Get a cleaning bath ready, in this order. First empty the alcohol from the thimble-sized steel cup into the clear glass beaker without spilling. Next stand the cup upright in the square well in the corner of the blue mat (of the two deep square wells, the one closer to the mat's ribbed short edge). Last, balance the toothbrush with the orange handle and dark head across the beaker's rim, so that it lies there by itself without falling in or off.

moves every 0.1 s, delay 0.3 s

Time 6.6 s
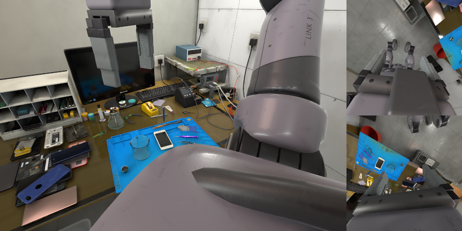C534 R480530326500600499457499410094e549494335 L422545264500600500542500591094e418502193

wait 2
R499501499498501501500
R496503497496501503500e503502501
R494505495493502505500e505503501
R491506493490503507500e507506502
R488506491487505509500e509508503
R485505489484507511500e510510504
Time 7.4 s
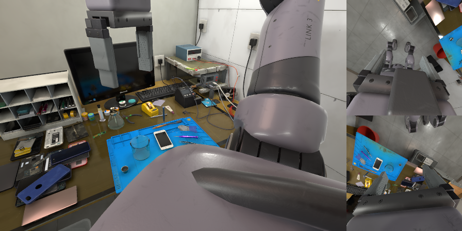C534 R479530325497600495456494410094e550494336 L422545264500600500542500591094e418502193

R483503488481508513500e512512505
R479501488478510515500e513514505
R476498489476512516500e513516506
R473493491474514516500e513517506
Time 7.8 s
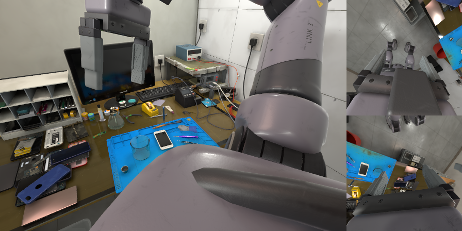C534 R474532322484597479452474416094e553497337 L422545264500600500542500591094e418502193

R472489495472516517500e512519507
R470485501470519517500e512521507
R470482509468521516500e511523508
R470482517466523514500e509524508
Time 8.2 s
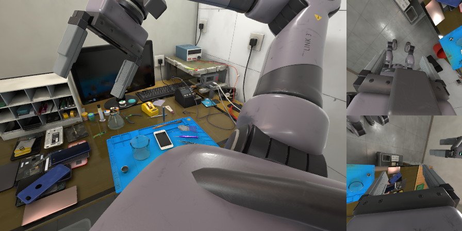C534 R463531317454574451450432446094e558504339 L422545264500600500542500591094e418502193

R471485526465525513500e508526508
R472490534464527510500e506526508
R474498541464528507500e503525508
R477509545464528503500
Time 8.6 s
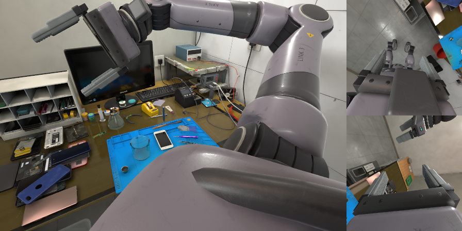C534 R452525321427539444458410493094e563513342 L422545264500600500542500591094e418502193

R481521547465527499500
R484533545465527496500
R487545540467526492500
R491556532469524488500
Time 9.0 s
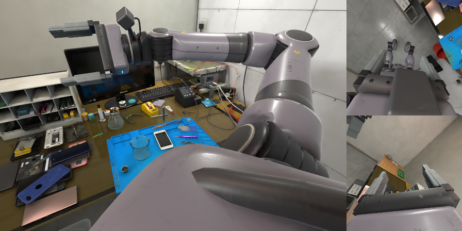C534 R440526341404503473480423561094e565524346 L422545264500600500542500591094e418502193

R496564524471522485500e492519507
R501567515474520483500e491518506
R505568506477517481500e490515506
R510569499479515479500e490513506
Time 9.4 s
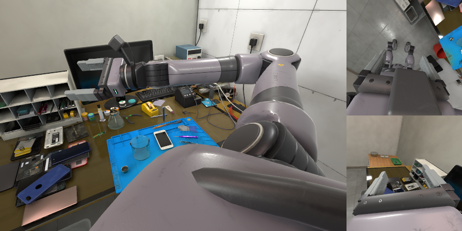C534 R435547356401512507502462593094e562534349 L422545264500600500542500591094e418502193

R513562494483513480500e490511505
R517557491486511480500e491510504
R518549490489508481500
R518541489492506483500
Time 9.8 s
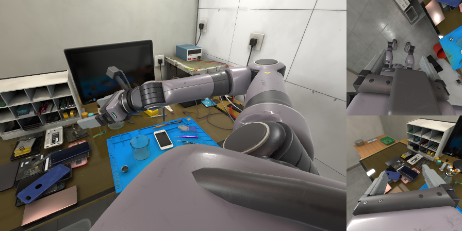C534 R439576358413543522520492598094e558541352 L422545264500600500542500591094e418502193

R518534490494505485500
R515526491495504487500
R512519494497503491500
R508512496498502494500
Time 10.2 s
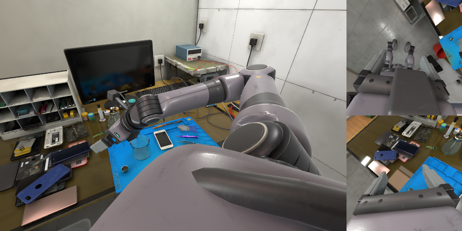C534 R446596353430567523531500595094e555545353 L422545264500600500542500591094e418502193

R504506498
hold
hold
R499500499500502500460
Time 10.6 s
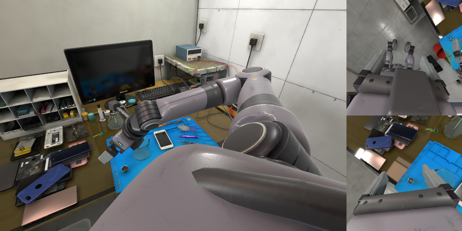C534 R451603350440577522534500594094e553546354 L422545264500600500542500591094e418501193

R499501498500505500460
R499503496500510500460
R498505494500514500461
R498508494499516500500
R500512497499517500500
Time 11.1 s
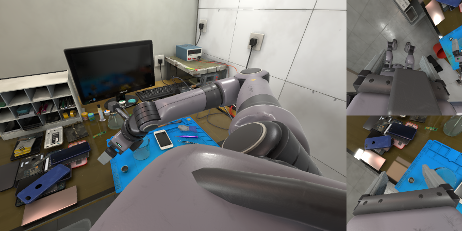C534 R451603350440577523536500593094e552548354 L422545264500600500542500591094e418501193

R503521503500515500500
R504528508500513500500
R505530511500510500500
R506527511500507500500
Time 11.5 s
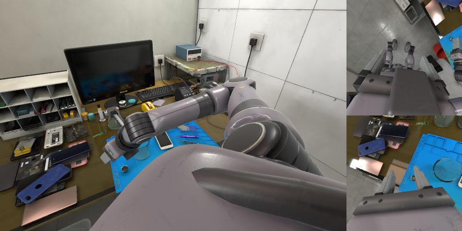C534 R450607348447577536557500582046e546555355 L422545264500600500542500591094e418501193

R505520508500504500500
R503512505500502500500
R501505502
hold
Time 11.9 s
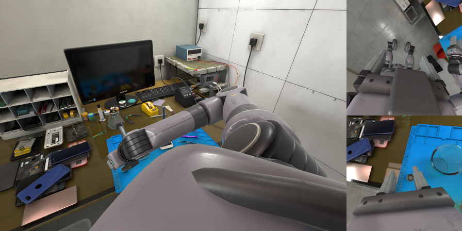C534 R452617351453576544569500573046e543561355 L422545264500600500542500591094e418501193

R500500500
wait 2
R501504501
R503508501
R503512500
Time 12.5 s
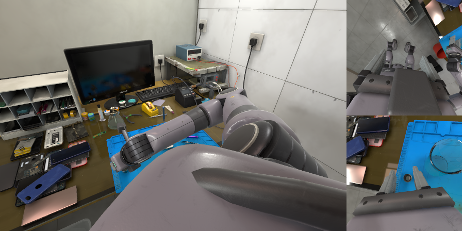C534 R454622353454576545570500571046e543561354 L422545264500600500542500591094e418501193

R503514501
R502512501
R501509500
R500505499
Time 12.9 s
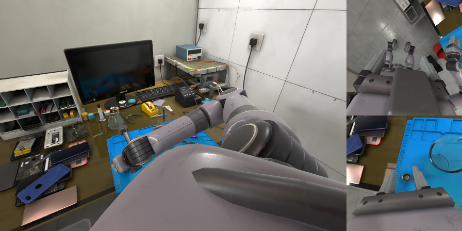C534 R454625353454576545570500571046e544562354 L422545264500600500542500591094e418501193

hold
hold
R500500500500500500475
hold
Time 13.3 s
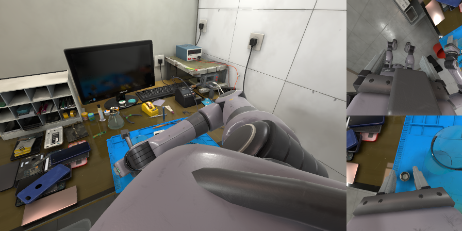C534 R455629353454576545570500571046e543563354 L422545264500600500542500591094e418501193

hold
hold
hold
hold
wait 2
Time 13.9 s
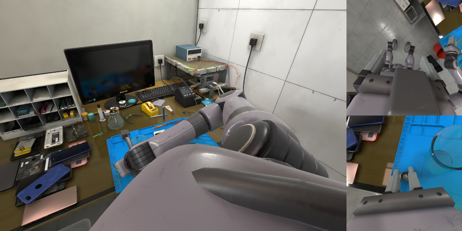C534 R455629353454576546570500571024e543563354 L422545264500600500542500591094e418501193

hold
hold
hold
R500498500
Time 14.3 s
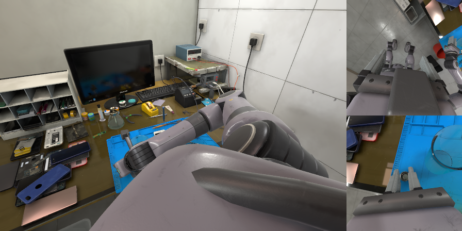C534 R455629353454576545570500571024e543563354 L422545264500600500542500591094e418501193

R500497500
R500494501
R500491500
R500487500
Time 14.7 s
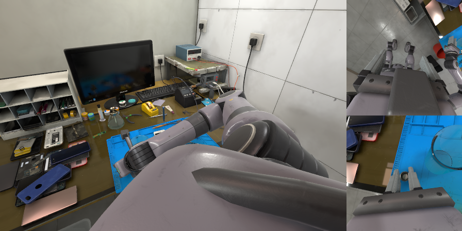C534 R455629353454576545570500571024e543563354 L422545264500600500542500591094e418501193

R500485500
R500482500499500500500
R500479500
R501478502499501500500
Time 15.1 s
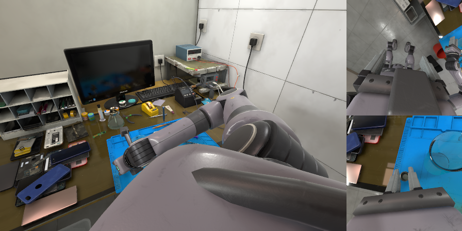C534 R455626353454576545570500571024e544562354 L422545264500600500542500591094e418501193

R503479503
R504481506500502500500
R506484510500504501500
R508488513500505500500
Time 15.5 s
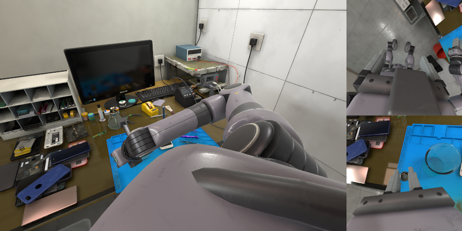C534 R455618354454577545571501571024e546558355 L422545264500600500542500591094e418501193

R510491516500506499500
R511494519501507499500
R512497521502507499500
R513499521502507499500
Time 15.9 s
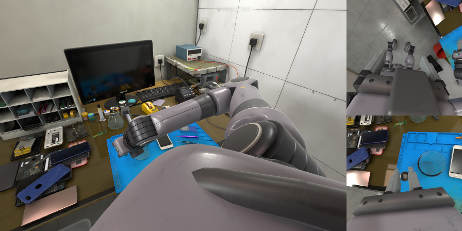C534 R458609358456577547574501567024e549553355 L422545264500600500542500591094e418502193

R512500519501507500500
R511500517500507500500
R509500515500505500500
R507500512500504500500
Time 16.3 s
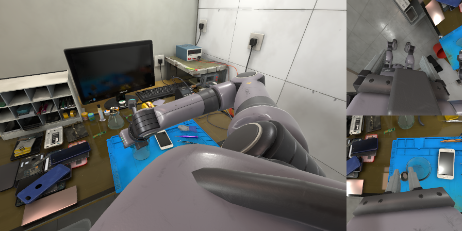C534 R463608366462576552581499559024e552549354 L422545264500600500542500591094e418502193

R506501509500503500500
R504500506500502500500
R502500504499502500500
R501500502
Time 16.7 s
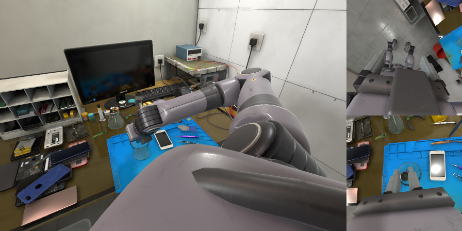C534 R466607372466576555585499553024e554547354 L422545264500600500542500591094e418501193

hold
hold
hold
R500501500
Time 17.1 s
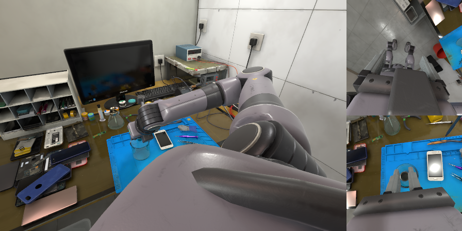C534 R468608374468577556587500550024e554546353 L422545264500600500542500591094e418501193

R500503500
R500507500499500500500
R500510500498501500500
R500512500498501499500
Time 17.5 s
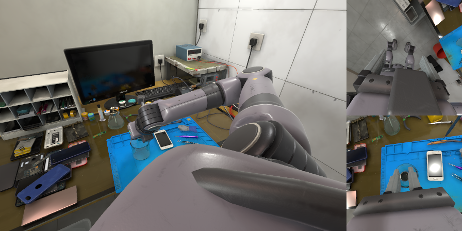C534 R468608374468577556587500550024e554546353 L422545264500600500542500591094e418501193

R501513500498501499500
R501510500498502498500
R500507500497503498500
R499503499496503498500
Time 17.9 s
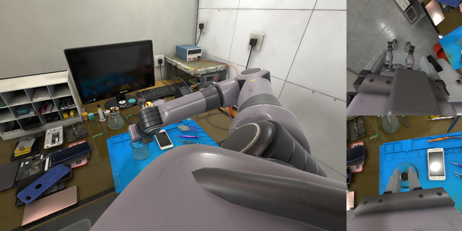C534 R468612374469578555587500549024e553548354 L422545264500600500542500591094e418501193

R500501500495503498500
R501500500495503498500
R500500500496503498500
R500500500496503498500
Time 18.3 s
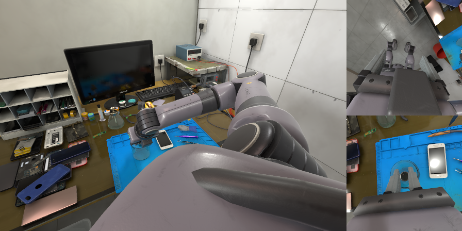C534 R468615374473581552589500546024e552550354 L422545264500600500542500591094e418501193

R500501500495503498500
R500501500495503498500
R500500500495503498500
R500500499496503498500
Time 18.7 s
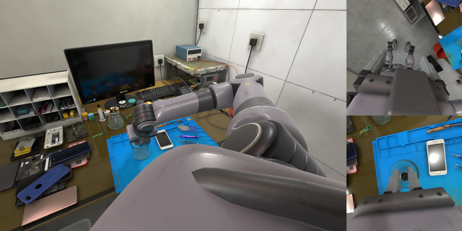C534 R468615374478585548591500542024e550551355 L422545264500600500542500591094e418501193

R500500500496503498500
R500501500495503498500
R500501500495503498500
R500500500495503498500
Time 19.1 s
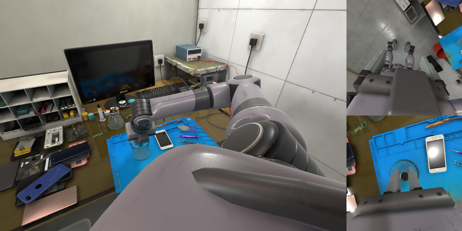C534 R468615374483589542593500537024e549552355 L422545264500600500542500591094e418501193

R500500499495503498500
R501501500495503498500
R501501500496503499500
R500500500496503499500
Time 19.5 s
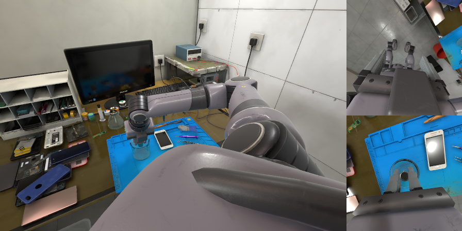C534 R468615374487592536594500533024e547553355 L422545264500600500542500591094e418501193

R500500500495503498500
R500501500495504498500
R500501500495504499500
R500500500495503499500
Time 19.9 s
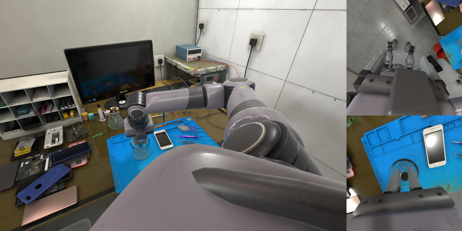C534 R469616374491595531596500529024e545554355 L422545264500600500542500591094e418501193

R500500500495503499500
R500501500495503499500
R500501499495503499500
R500500500495503499500
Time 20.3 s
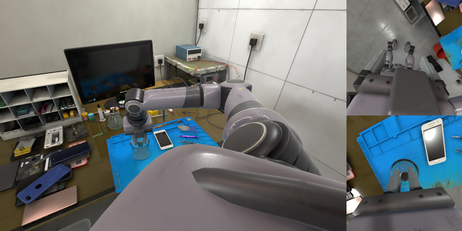C534 R469616374494597524597500524024e543555356 L422545264500600500542500591094e418501193

R500500500495503499500
R500500500495503499500
R500500500495503499500
R500501500495503499500
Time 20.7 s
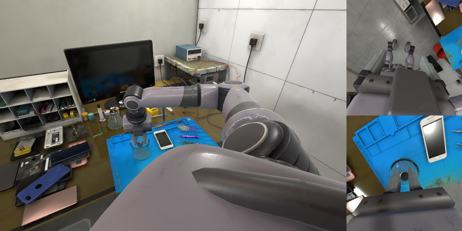C534 R469616374497599516598500519024e542556356 L422545264500600500542500591094e418502193

R500501500495503499500
R500500499495503499500
R500500500495503499500
R500500500495504500500
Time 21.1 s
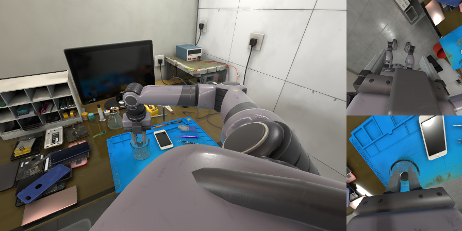C534 R469616374498600509599500514024e540557356 L422545264500600500542500591094e418501193

R500500500494504500500
R501499499493504499500
R500499499493504499500
R500499500494504500500
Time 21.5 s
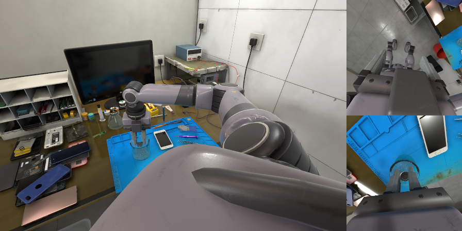C534 R469616373500600501600500509024e539558356 L422545264500600500542500591094e418502193

R500499500493504500500
R500499499493504500500
R499499499493504500500
R500499500493505500500
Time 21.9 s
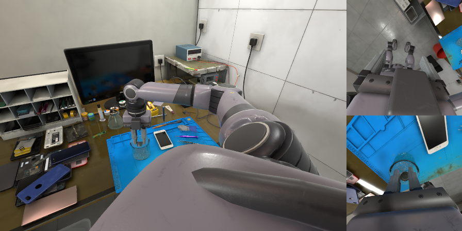C534 R469616373500600492600500503024e537559356 L422545264500600500542500591094e418502193

R500499500493505500500e497497501
R500499500493504500500
R500499500493504500500
R500500499493504501500
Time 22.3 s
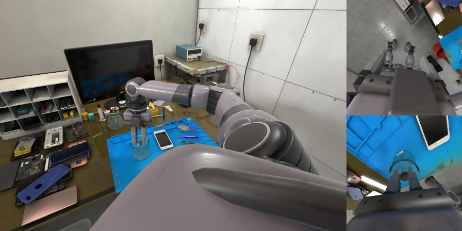C534 R469616373499598482600500497024e536560356 L422545264500600500542500591094e418502193

R500499499493504501500
R500499499492505501500
R500499500490506501500
R500499500489507502500
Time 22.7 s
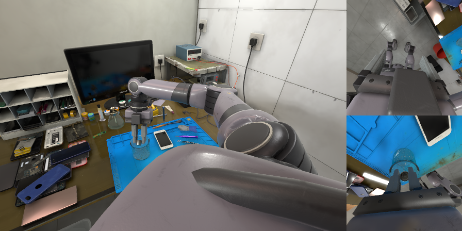C534 R469615373497596471599500490024e535559356 L422545264500600500542500591094e418501193

R500499499489507502500
R500499499489507502500
R499498500488507503500
R499497500487508504500
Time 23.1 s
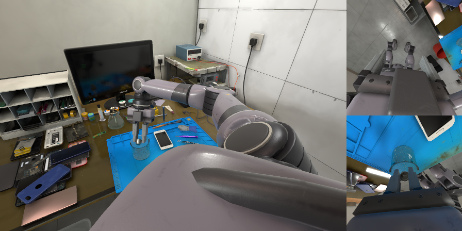C534 R469615373493591460598500482024e533561356 L422545264500600500542500591094e418501193

R499497500486509504500
R499497500485510505500
R500496500485510506500
R500496500486510506500
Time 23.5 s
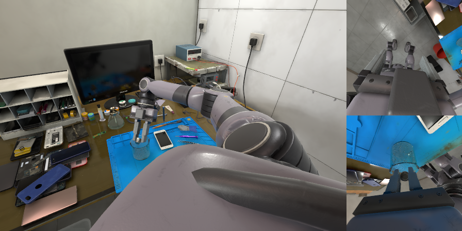C534 R468614372482581444595500470024e532562356 L422545264500600500542500591094e418501193

R500497500488508506500
R499498500491506505500
R500499500495504503500
R500499500498502501500
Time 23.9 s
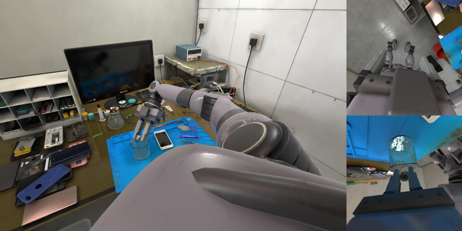C534 R468612372467566432590500456024e532565355 L422545264500600500542500591094e418501193

R500500500499500500500
hold
hold
hold
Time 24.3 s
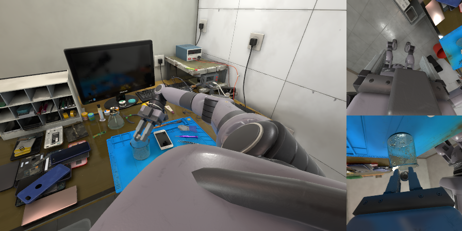C534 R468612372459558429587500450024e533566354 L422545264500600500542500591094e418501193

hold
hold
hold
hold
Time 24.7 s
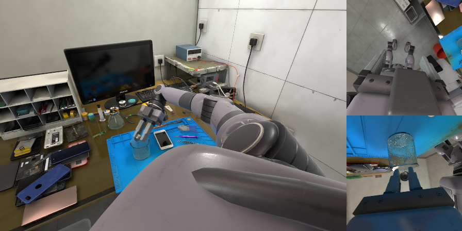C534 R468612372459557429587500450024e532567354 L422545264500600500542500591094e418501193

hold
hold
R500499500502500499500
R501497500506500497500
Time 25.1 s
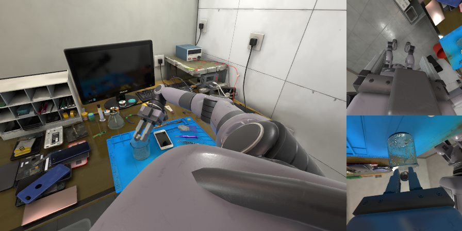C534 R468612372459557429587500450024e532567354 L422545264500600500542500591094e418502193

R502495501510501494500
R502494503514501492500
R501494504516500491500
R500493504516500491500
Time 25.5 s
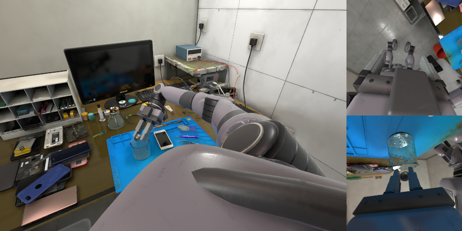C534 R468611372461561431587500450024e534565355 L422545264500600500542500591094e418501193

R499494505516500491500
R496495506516500491500
R493496508517500491500
R490497509517500491500
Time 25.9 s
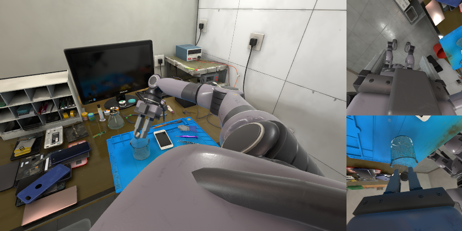C534 R468609374470579447587500450024e539560356 L422545264500600500542500591094e418502193

R488498511516501491500
R487500511516501491500
R485500513517500491500
R484500513517500490500
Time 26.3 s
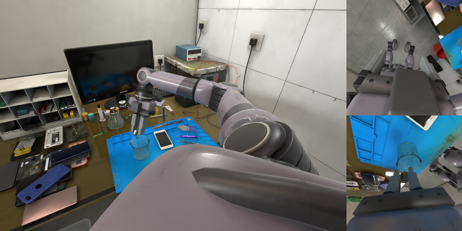C534 R466607376480592465587500450024e537558356 L422545264500600500542500591094e418501193

R482501514517501490500
R482502514517501491500
R481502514517500491500
R481501514517500491500
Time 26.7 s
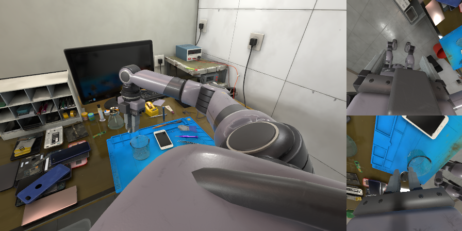C534 R460607382493599489587500450024e527559357 L422545264500600500542500591094e418502193

R481502514517500491500
R481504514517500491500e468496493
R481508514516500491500e467499490
R481511514516500491500e465502487
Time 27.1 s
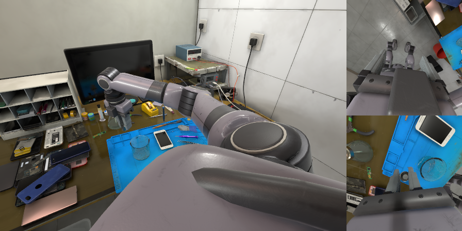C534 R453607388508599514587500450024e514560355 L422545264500600500542500591094e418501193

R482520512515500491500
R483527511514500492500
R487531508511500494500
R491531506508500496500
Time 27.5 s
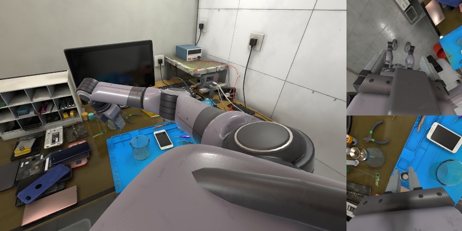C534 R444610395523589539587500450024e500560351 L422545264500600500542500591094e418502193

R495525504505500498500
R497516502502500499500
R499508501501500500500
hold
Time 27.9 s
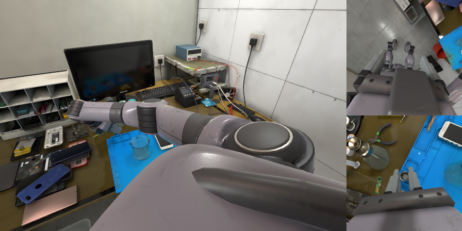C534 R438622399531578554587500450024e486564341 L422545264500600500542500591094e418501193

hold
hold
hold
hold
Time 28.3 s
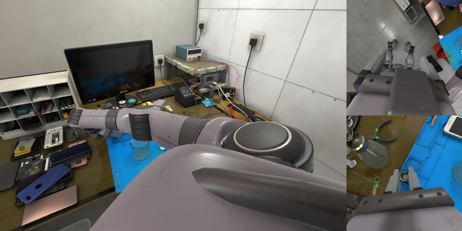C534 R437626399532576556587500450024e483566338 L422545264500600500542500591094e418501193

hold
hold
hold
hold
